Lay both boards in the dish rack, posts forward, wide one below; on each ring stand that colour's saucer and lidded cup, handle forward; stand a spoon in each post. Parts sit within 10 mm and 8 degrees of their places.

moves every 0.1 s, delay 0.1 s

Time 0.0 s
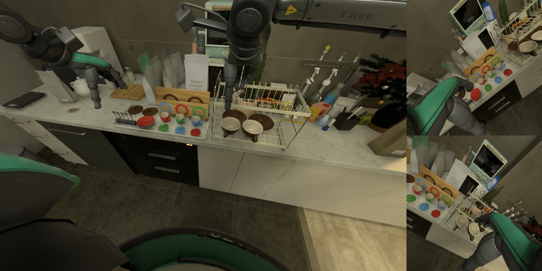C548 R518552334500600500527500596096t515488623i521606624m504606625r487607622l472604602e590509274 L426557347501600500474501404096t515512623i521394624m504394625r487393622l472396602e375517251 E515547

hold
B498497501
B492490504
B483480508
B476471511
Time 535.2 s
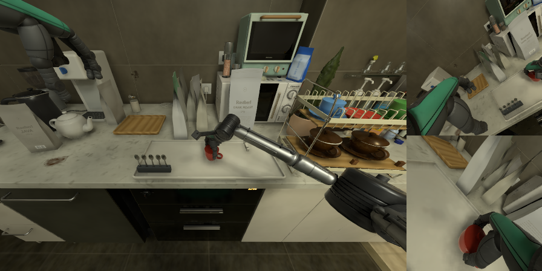C537 R509607364501600500473500596054t515510624i523579625m506579625r490540561l479540555e581568286 L437519320500598517499517402076t515499625i524408625m507408625r490460566l479461560e377527254 E500530

hold
Rr500501497l500501498
hold
R500497500
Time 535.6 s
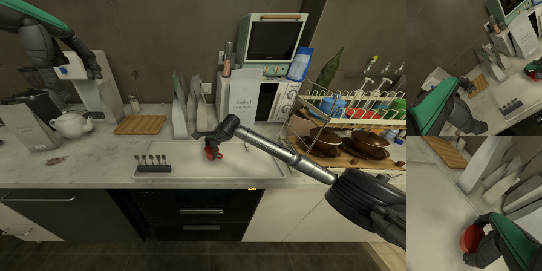C537 R509607364501600500473500596054t515510624i523579625m506579625r490541558l478541553e581568286 L437519320500598517499517402076t515499625i524408625m507408625r490460566l479461560e377527254 E500530

R500488499r500501499l500501499
R500476499499500501500
R500461500e501483507
R500451500r500501499e500478508
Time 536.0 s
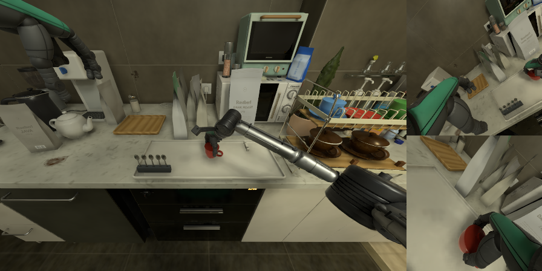C537 R509602363500600499474500596054t515510624i523579625m506579625r490542557l478542551e581566286 L437519320500598517499517402076t515499625i524408625m507408625r490460566l479461560e377527254 E500530

R503444497500502500500e501476508
R507442493501503500500e504477505
R516446486501506500500e511479501
R524449481501509500500
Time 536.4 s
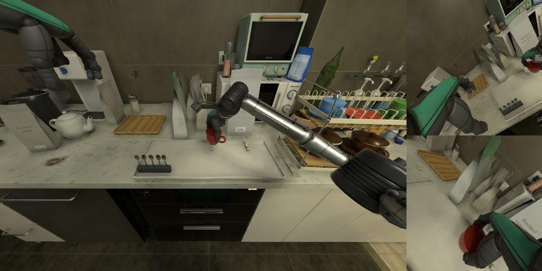C537 R511580362499600501476499597054t515510624i523579625m506579625r490543556l478542551e582558289 L437519320500598517499517402076t515499625i524408625m507408625r490460566l479461560e377527254 E500530

R531454477500512499500
R532456475500512499500
R533456474501513500500
R533457474501513500500t500523497
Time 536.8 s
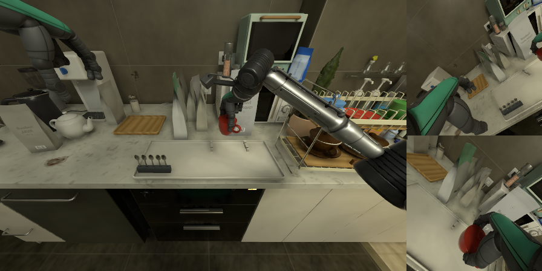C537 R522562353500600502492498600054t515510624i523579625m506579625r490543556l478542551e589551287 L437519320500598517499517402076t515499625i524408625m507408625r490460566l479461560e377527254 E500530

R533456474501513500500e518479492
R532457474500512499500e519469490
R533456474500513499500e524461484
R533456474501513499500e524455479
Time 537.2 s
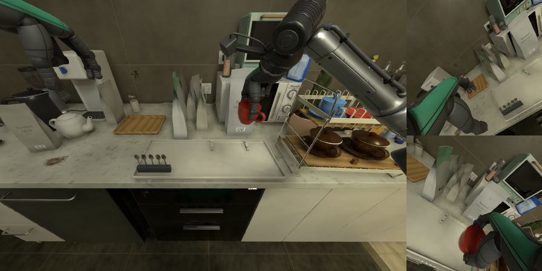C537 R535544343501600504509496600054t514510624i523579625m506579625r490543556l478542551e597542283 L437519320500598517499517402076t515499625i524408625m507408625r490460566l479461560e377527254 E500530

R533456473501513500500e523456475
R532456474501513500500e519459474 Le500499499
R532456474501512500500e514460473
R531459475500512500500e513464471
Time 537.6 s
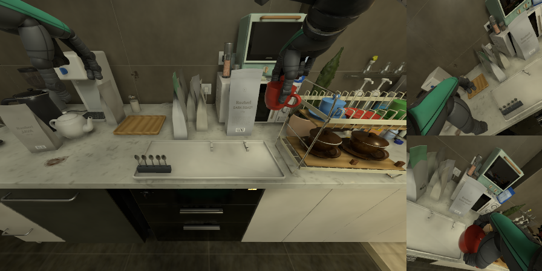C537 R548527333501600506527494596054t514510624i523579625m506579625r490543556l478542551e606526274 L437519320500598517499517402076t515499625i524408625m507408625r490460566l479461560e377527255 E500530

R525466480500510500500e508472477
R518474486500507500500e506482483
R509486492500504500500e502491492
R504494497e501496496
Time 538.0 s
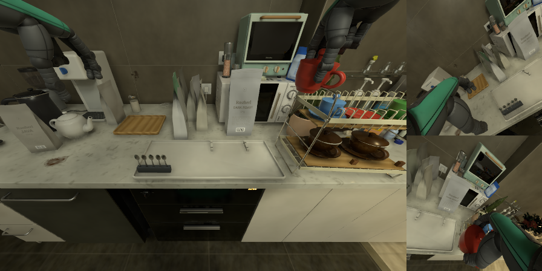C537 R557515325502600506539494592054t514510624i523579625m506579625r490543556l478542551e610514265 L437519320500598518499518402076t515499625i524408625m507408625r490460566l479461560e377527255 E500530

hold
hold
hold
L498514504500500498500t500495500i499506500m500506500
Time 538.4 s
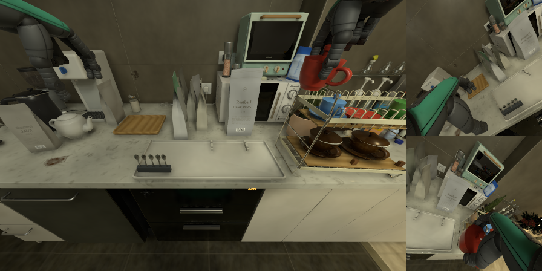C537 R558514325502600506539494592054t514510624i523579625m506579625r490543556l478542551e610513263 L437519320500598517499517402076t515499625i524408625m507408625r490460566l479461560e377526254 E500530

L495529510500500495500t500489500i499512500m500511500
L492543515499500493500t500489500i500512500m500512500
L490549517499501492500t500489500i500512500m500512500
L490553517499501492500t500490500i500512500m500512500
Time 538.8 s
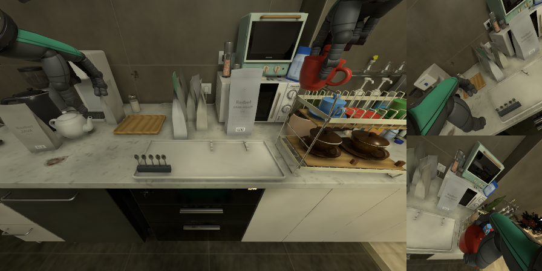C537 R558514325502600506539494592054t514510624i523579625m506579625r490543556l478542551e610513264 L436531325507598517500517401054t515488625i524420625m506420625r490460566l479461560e374531249 E500530

L491553517499500492500t500491500i500512500m500512500
L491553518499500492500t500490500i500505500m500505500
L491553518500500492500t500490500i500505500m500505500
L490552518500500492500t500492498i499505499m500506498r500500499l500500499
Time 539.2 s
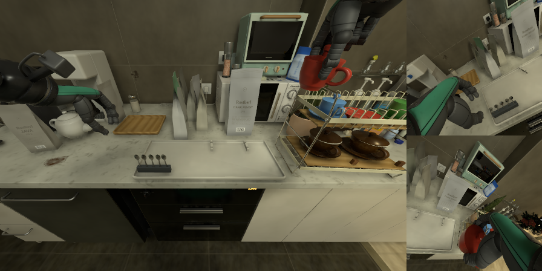C537 R558514325502600506539494592054t514510624i523579625m506579625r490543556l478542551e610513264 L432552332518597515501515401030t515476625i524432625m506432625r490460566l479461560e371536240 E500530

L490552518500500491500t500499500i500502500m500502500r499500500l501500500
L490552518499500491500t500496499i500502500m500502500r500499500
L491550517499500492500t501483495i499507498m499507498r500499498l500500498
L493541514500500494500t500499500i500501500m500501500r501500500l500500501
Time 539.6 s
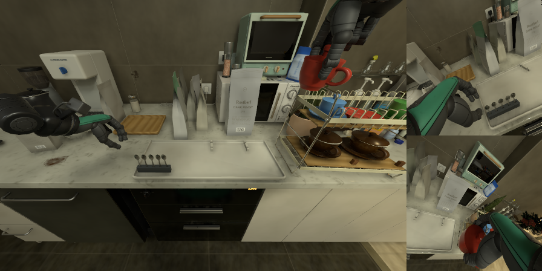C537 R558514325502600506539494592054t514510624i523579625m506579625r490543556l478542551e610513264 L429573339529595513502513401019t515470624i523436625m506436625r490460566l479461559e371539236 E500530

L495530510500500496500t499505502i501498501m500498501r500500501l500500501
L497515505
L499505502500500499500
Li500499500m500499500
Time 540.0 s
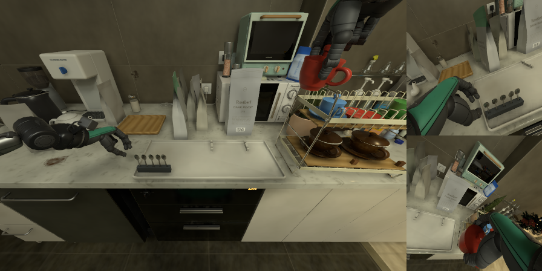C537 R558514325502600506539494592054t514510624i523579625m506579625r490543556l478542551e610513263 L427584343534593513503513401020t515470625i524436626m506436625r490459566l479461560e371541237 E500530

hold
hold
L506507502
L512514504500499500500
Rt502523497i499489499 L514519505
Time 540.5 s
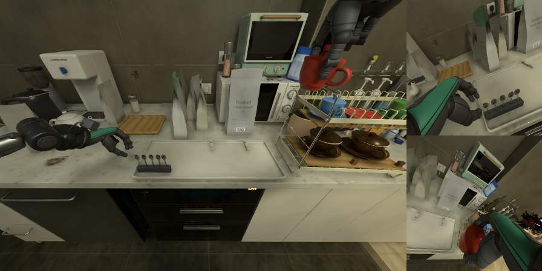C537 R558514325502600506539494592054t514510624i523579625m506579625r490543556l478542551e610513264 L430587344534593513503513401021t515471625i524435626m506435625r490459566l479461560e371542240 E500530

L511519505499499500500
L508517503
L506514501
L503507500e501498504
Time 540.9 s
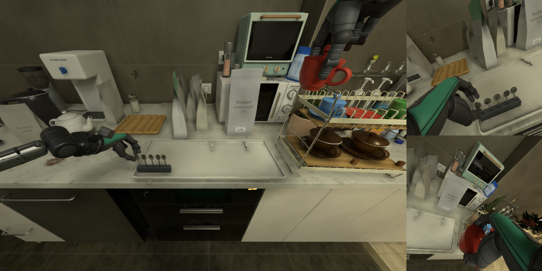C537 R558514325502600506539494592054t514510624i523579625m506579625r490543556l478542551e610513263 L433593345534593512504512401021t515471625i524435626m506435625r490459566l479461560e372544243 E500530

L501502500
hold
hold
hold
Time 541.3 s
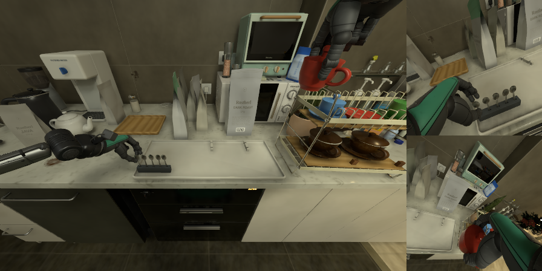C537 R558514325502600506539494592054t514510624i523579625m506579625r490543556l478542551e610513264 L434594346534593513504512401021t515471625i524435626m506435625r490459566l479461560e372543244 E500530

Lt500493500i500506500m500505500
hold
Lt500493500i500506500m500505500
Lt500494500i500506500m500505500
L500500500t500494500i500506500m500505500
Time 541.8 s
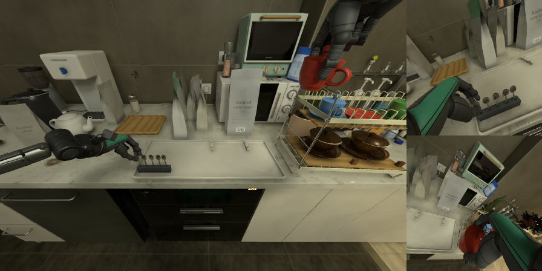C537 R558514325502600506539494592054t514510624i523579625m506579625r490543556l478542551e610513264 L434594346534593513504512401008t515464625i524442626m506441625r490459566l479461560e372543244 E500530

Lt500494500i500506500m500505500
Li500505500m500505500
Lt501494498i499503499m500502499
Lt501488495i498505497m500504497r500500497l500500498
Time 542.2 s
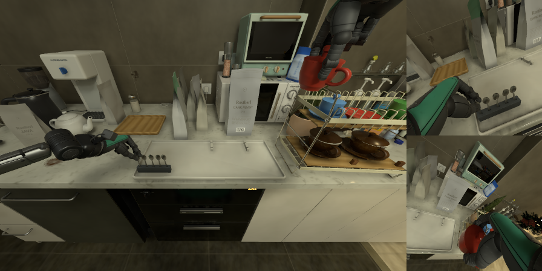C537 R558514325502600506539494592054t514510624i523579625m506579625r490543556l478542551e610513264 L434594346534593513504512401000t515460626i525447627m506445626r490459566l479461560e372543244 E500530

Lt502482492i497507496m499507495
Lt502481492i498507496m499508495r500500497l501500497
Lt502483493r500500497
Lr500500497l501499497
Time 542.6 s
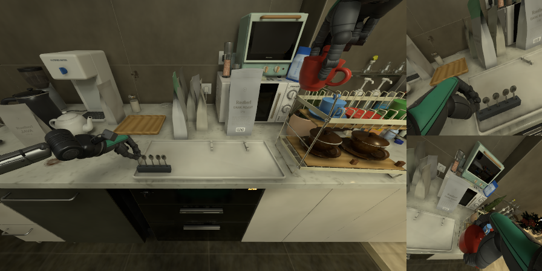C537 R558514325502600506539494592054t514510624i523579625m506579625r490543556l478542551e610513264 L434594346534593512504512401000t515458624i524447625m506444625r490459563l479461557e372543244 E500530

L500498500t502484494r500500497
L500489500
L500477500r500500497l500500498
L500467500
